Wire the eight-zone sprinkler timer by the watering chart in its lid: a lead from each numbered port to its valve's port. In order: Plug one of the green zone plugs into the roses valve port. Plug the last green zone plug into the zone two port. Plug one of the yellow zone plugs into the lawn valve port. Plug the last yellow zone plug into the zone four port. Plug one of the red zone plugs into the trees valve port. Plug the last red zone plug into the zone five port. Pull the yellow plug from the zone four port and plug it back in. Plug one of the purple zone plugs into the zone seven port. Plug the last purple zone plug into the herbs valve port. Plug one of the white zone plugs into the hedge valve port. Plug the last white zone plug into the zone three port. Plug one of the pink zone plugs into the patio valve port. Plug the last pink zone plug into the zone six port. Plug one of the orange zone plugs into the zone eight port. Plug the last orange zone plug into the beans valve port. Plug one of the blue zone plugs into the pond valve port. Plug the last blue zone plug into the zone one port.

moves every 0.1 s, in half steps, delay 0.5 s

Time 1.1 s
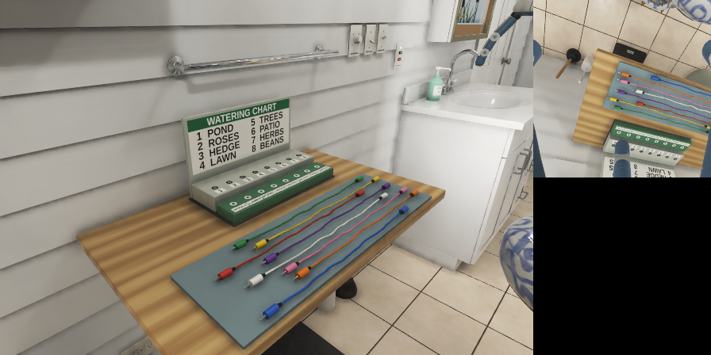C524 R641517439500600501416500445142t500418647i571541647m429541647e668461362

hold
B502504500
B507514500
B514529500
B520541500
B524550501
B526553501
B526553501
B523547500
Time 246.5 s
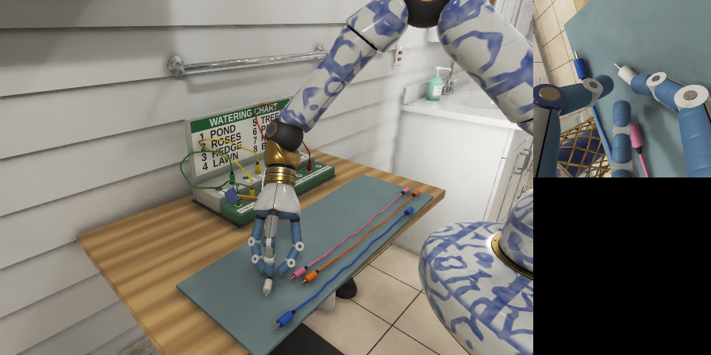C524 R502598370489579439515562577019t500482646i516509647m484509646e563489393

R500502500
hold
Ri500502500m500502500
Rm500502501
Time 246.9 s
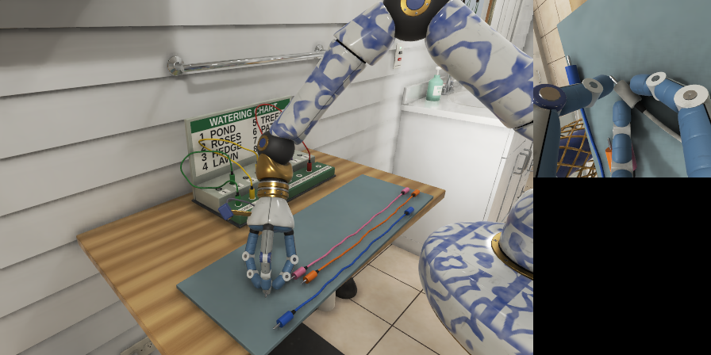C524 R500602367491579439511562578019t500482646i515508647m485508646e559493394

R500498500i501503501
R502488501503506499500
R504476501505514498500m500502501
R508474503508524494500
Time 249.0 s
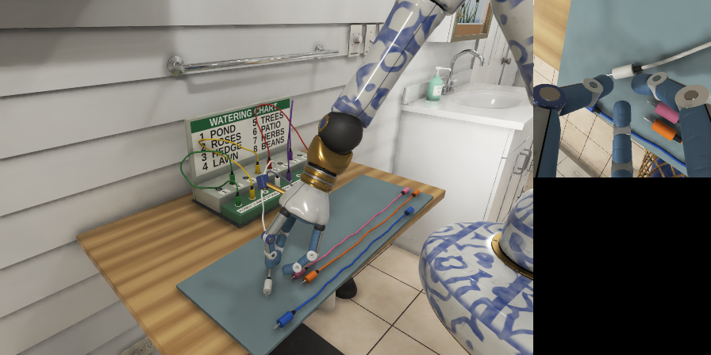C524 R506593370456586474572552546020t500482646i516509647m484509646e579472381

R504492506497524508500
hold
hold
hold
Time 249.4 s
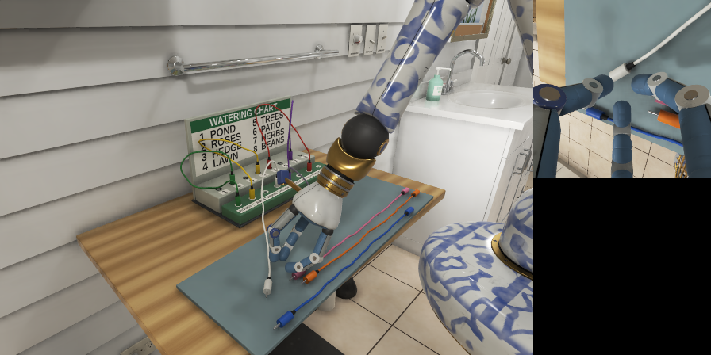C524 R508592371444582487579558520020t500482646i516509647m484509646e583469372

R497492501501486496500
R494486504503472491500
R492482510504466489500
R490482511505470491500
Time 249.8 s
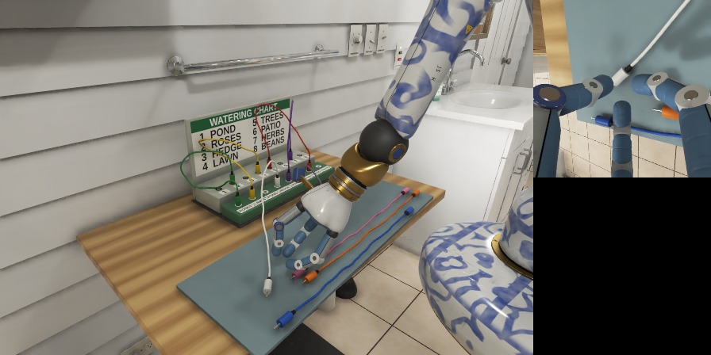C524 R509590372439579493578561509020t500482646i516509647m484509646e583468369

R488482511504474495500
R491484508503474497500
R496488507502474494500
R493488508500466494500
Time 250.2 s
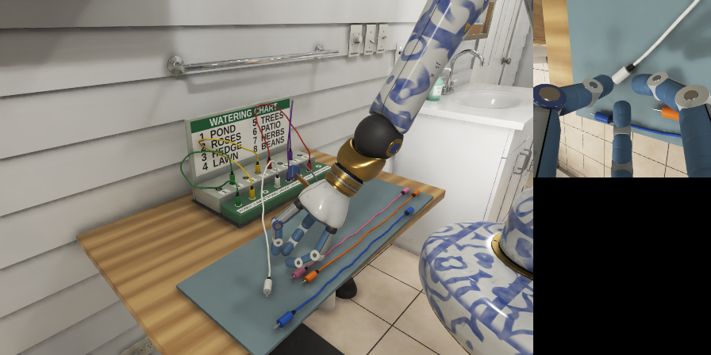C524 R508589372442581489579559517020t500482646i516509647m484509646e585468373

R490486511501456492500
R489492513500448494500
R489498513499444496500
R489506515494444498500
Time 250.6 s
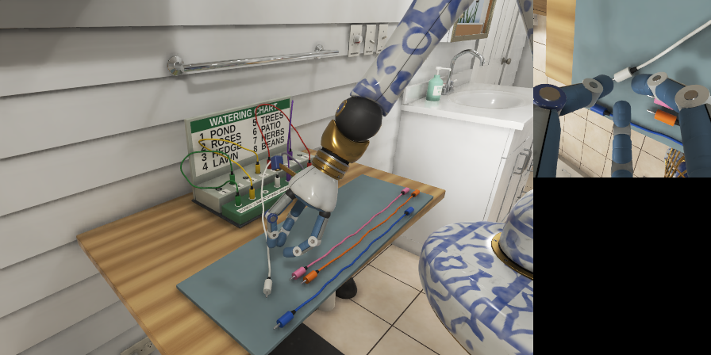C524 R507586374449584481577554534020t500482646i516509647m484509646e588468379

R487512514492446499500
R487518514490446503500
R487524513490448505500
R487526513487448508500
